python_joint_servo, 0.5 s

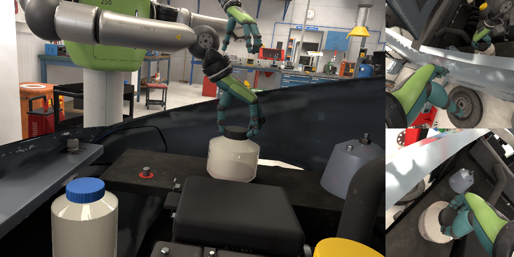R joints 77 14 -85 71 73 -51 7, 640 56 950, 0 -2 -100, 63 78 -1, 50, tips 15 14 124, 21 79 125, 4 81 125, -13 74 122, -28 87 110. L joints 78 73 -54 136 73 -91 59, 423 267 1148, 0 0 -100, -100 0 0, 96, tips 15 12 123, 21 -106 124, 4 -106 125, -13 -107 122, -28 -104 102. Camera 1092 -487 1128, -72 64 -26, 64 76 9
right.servo_j([1.350, 0.252, -1.489, 1.235, 1.277, -0.898, 0.119])
right.gripper.move(0.050)
right.move_thumb(0.015, 0.014, 0.124)
right.move_index(0.021, 0.079, 0.125)
right.move_middle(0.004, 0.081, 0.125)
right.move_ring(-0.013, 0.074, 0.122)
right.move_little(-0.028, 0.087, 0.110)
left.servo_j([1.369, 1.266, -0.947, 2.369, 1.271, -1.597, 1.024])
left.gripper.move(0.096)
left.move_thumb(0.015, 0.012, 0.123)
left.move_index(0.021, -0.106, 0.124)
left.move_middle(0.004, -0.106, 0.125)
left.move_ring(-0.013, -0.107, 0.122)
left.move_little(-0.028, -0.104, 0.102)

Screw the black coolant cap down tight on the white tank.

right.servo_j([1.306, 0.147, -1.455, 1.305, 0.720, -1.272, 1.125])
right.gripper.move(0.035)
right.move_thumb(0.018, 0.054, 0.112)
right.move_index(0.020, 0.056, 0.120)
right.move_middle(0.005, 0.066, 0.122)
right.move_ring(-0.013, 0.069, 0.121)
right.move_little(-0.028, 0.088, 0.109)
left.servo_j([1.369, 1.265, -0.947, 2.369, 1.271, -1.597, 1.024])
